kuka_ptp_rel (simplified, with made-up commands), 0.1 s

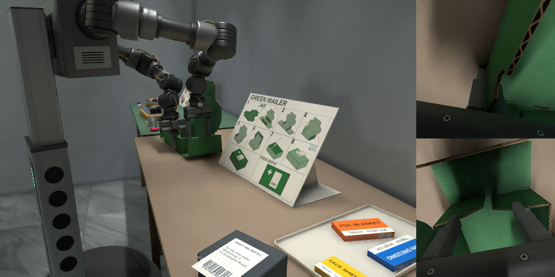R joints 79 22 -109 103 -69 -16 90, 451 -158 865, 2 0 -100, -99 17 -2, 74. L joints 65 -1 -107 86 -55 -20 71, 380 -78 800, -3 -27 -96, 99 -17 2, 2. Torso joints 828. Base. Camera -248 -1273 1200, 54 80 -26, 83 -56 -2

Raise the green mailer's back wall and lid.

R: GRIP(75.0)
L: PTP_REL {A1 0.22, A2 -0.09, A3 0.11, A4 0.10, A5 -0.33, A6 0.27, A7 0.05}
L: GRIP(0.0)
